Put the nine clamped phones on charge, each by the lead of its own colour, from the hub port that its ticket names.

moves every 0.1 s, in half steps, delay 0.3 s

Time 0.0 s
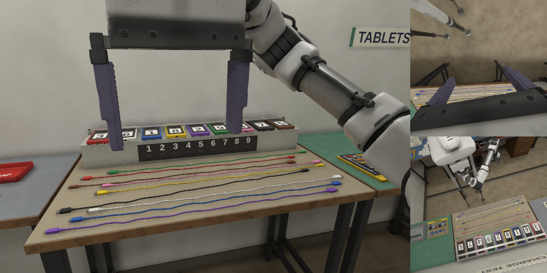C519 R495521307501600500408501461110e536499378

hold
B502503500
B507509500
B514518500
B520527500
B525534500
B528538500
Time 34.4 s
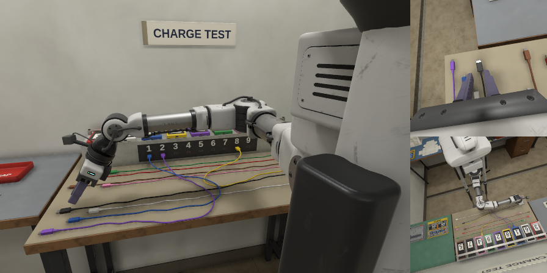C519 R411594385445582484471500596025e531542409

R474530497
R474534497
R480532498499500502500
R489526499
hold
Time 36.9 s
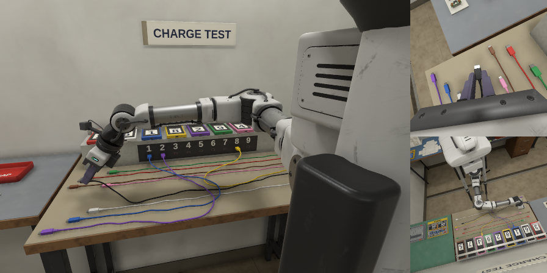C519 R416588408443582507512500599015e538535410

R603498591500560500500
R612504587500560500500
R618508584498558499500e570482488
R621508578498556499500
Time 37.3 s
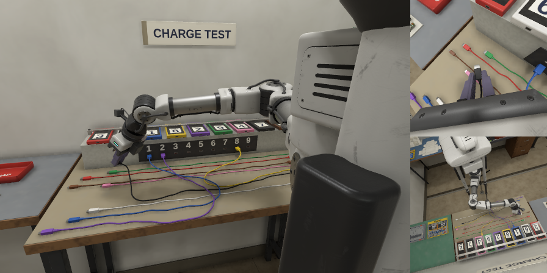C519 R434585428450582530552500585015e552530410

R625506571501550498500
R628506562501544498500
R634508551500536500500
R636508543500532500500
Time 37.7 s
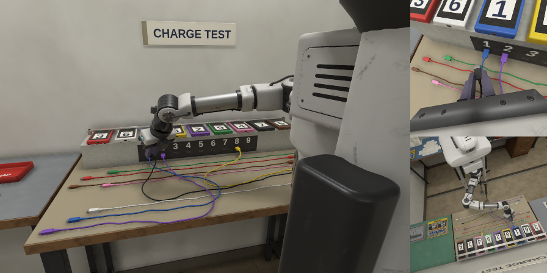C519 R458586444466582546581500559015e567527407

R639508538500528500500
R636506534498524499500e588490452
R635508533498522499500
R627510531499520497500
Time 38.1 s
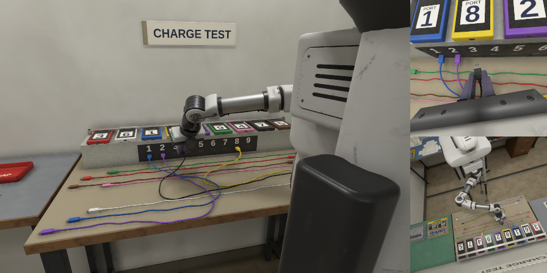C519 R486587453477581553592500539015e586527400

R614516529501516498500
R600520526500512500500
R580524526500508500500
R558526527
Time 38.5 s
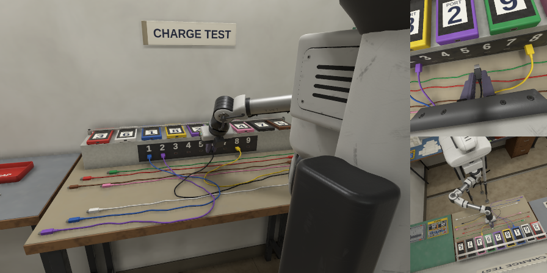C519 R512590459485582556597500526015e601527390

R532520529
R510510531
R497502526
R494500519
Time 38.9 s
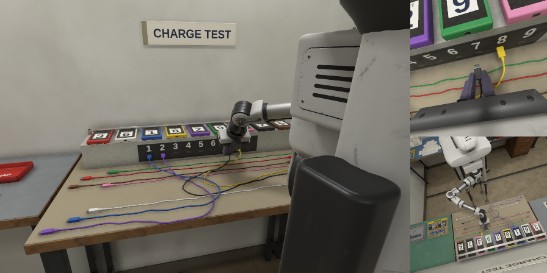C519 R525594464487582556597500522015e607530385

R499500511
R498500504
hold
hold
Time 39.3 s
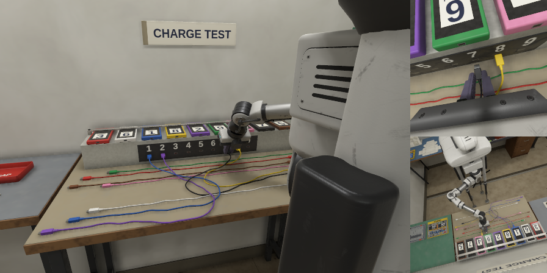C519 R524595468487582556597500522015e605531387

R499498506
R497498510
R497498514
R496500516
R496500520
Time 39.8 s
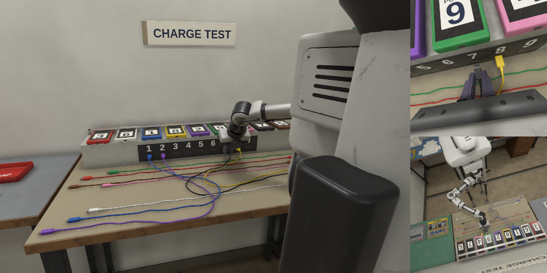C519 R524595469487582556597500522015e605531387

R494500524
R494500524503500499500
R496500520
R497500510
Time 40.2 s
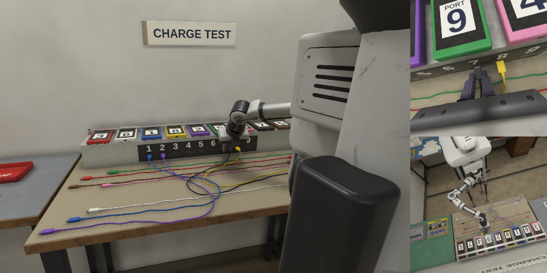C519 R523595472487582555597500522015e603531389

R500500504e501494498
hold
R499498502
hold
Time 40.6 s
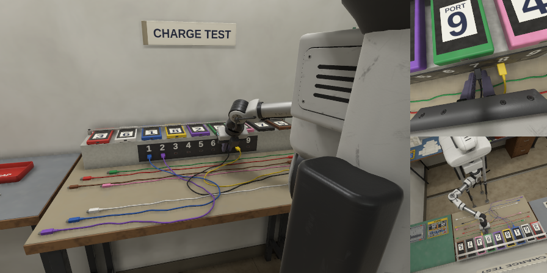C519 R523595473488582556598499522015e602531390

hold
R499498502502500501510
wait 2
R498496499
R500486491
R511476481500502500500
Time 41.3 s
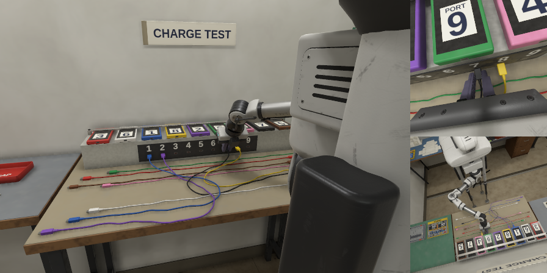C519 R523595473488582556598499522017e602530389

R538464464500516500500
R566462450500532500500
R595470443500548500500
R613482444500558500500
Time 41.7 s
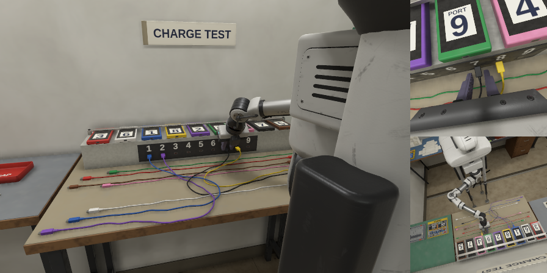C519 R526590469490582557598500518025e605527387

R622492444497562501500
R624496445498564499500
R624500445500564500500e533480448
R625504443500564500500
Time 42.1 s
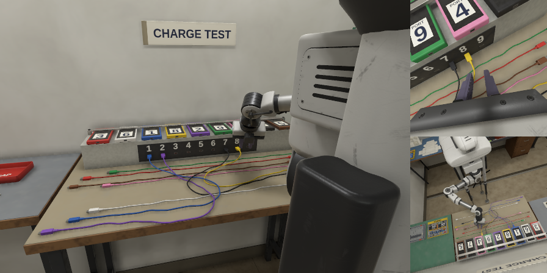C519 R547586458511582557598500482025e614523376

R625504443500564500500
R625504443498566499500
R625504443498566499500
R625506443498564499500
